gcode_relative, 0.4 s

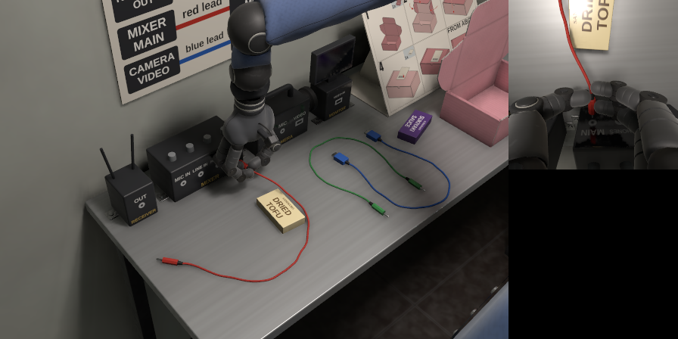R 783 4 42, 5 1 -100, -7 100 0, 1, tips 0 -15 158, 15 5 161, -15 12 161. Base. Camera -38 434 903, 64 -35 -68, -48 -88 0

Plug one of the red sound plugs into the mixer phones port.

G91 G1 X-1.3 Y-0.7 Z6.6 A0.0 B0.0 C0.0 S0.0
